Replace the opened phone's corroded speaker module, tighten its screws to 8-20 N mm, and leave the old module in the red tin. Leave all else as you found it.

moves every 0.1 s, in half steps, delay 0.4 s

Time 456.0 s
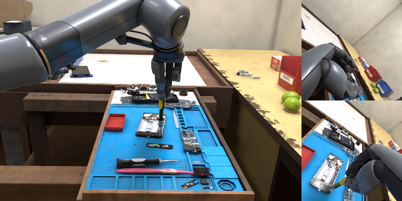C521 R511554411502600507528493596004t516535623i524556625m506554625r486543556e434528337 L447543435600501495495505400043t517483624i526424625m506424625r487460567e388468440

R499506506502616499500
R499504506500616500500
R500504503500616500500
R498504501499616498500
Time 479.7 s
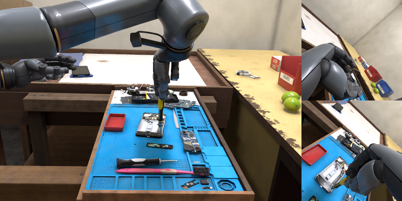C521 R511554411499600508491492599004t517535623i524556624m506554624r486543556e436513348 L447544435600501495495505400043t517483624i526424625m506424625r487460567e388468440

hold
hold
hold
R500500500
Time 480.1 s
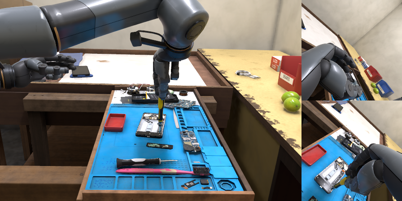C521 R511554411499600508491492599004t517535623i524556624m506554624r486543556e436513349 L447544435600501495495505400043t517483624i526424625m506424625r487460567e388468440

hold
R500504500
hold
R500504500
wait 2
R500504500500520500500
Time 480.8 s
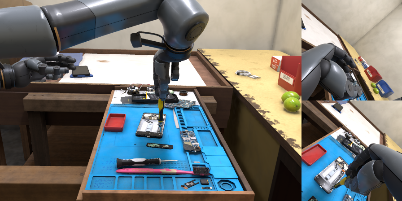C521 R511554411499600508491492599004t517535623i524556624m506554624r486543556e436512349 L447544435600501495495505400043t517483624i526424625m506424625r487460567e388468440

R500504500498540501500
R499504498500548500500
R500504500500548500500
R500504503500554500500
R501506502500578500500
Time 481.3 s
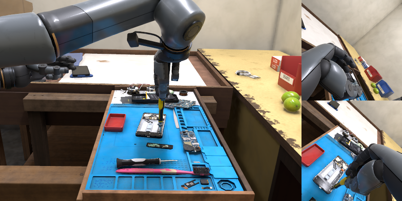C521 R511554411500600507505493600004t517535623i524556624m506554624r486543556e436520343 L447544435600501495495505400043t517483624i526424625m506424625r487460567e388468440

R500504503501600502500
R500504503503612500500
R501506504502616499500
R502504506500616500500
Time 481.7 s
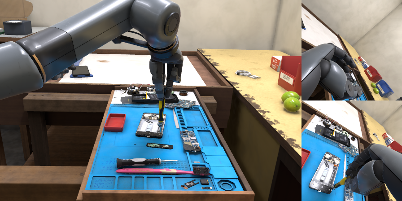C521 R511554411503600506547493588004t516535623i524556624m506554624r486543556e433531333 L447544435600501495495505400043t517483624i526424625m506424625r487460567e388468440

R501504504500616500500
R500504503499616498500
R500504503499610498500
R498504501499590498500
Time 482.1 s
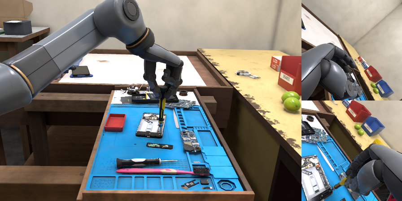C521 R512554412506600503597493525004t516535623i524556624m506554624r486543556e430537339 L447543435600501495495505400043t517483624i526424625m506424625r487460567e388468440

R498504501497568500500e494440573
R498506501498558501500e495428565
R500506497500554500500
R500504497500534500500e483452552
